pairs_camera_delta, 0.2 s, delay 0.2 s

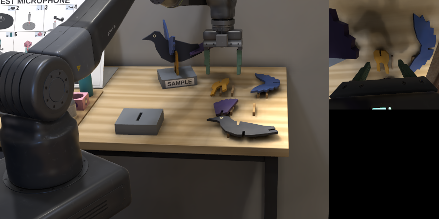R 175 -118 1626, 4 96 28, 98 2 -20, 80. Base. Camera 633, -6 -91 -41

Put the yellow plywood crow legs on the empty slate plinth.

position x=+1 y=+40 z=+11 rotation rx=+0.3 ry=-0.1 rz=+0.2 | base forward=+0 left=+0 turn_left=+0.0
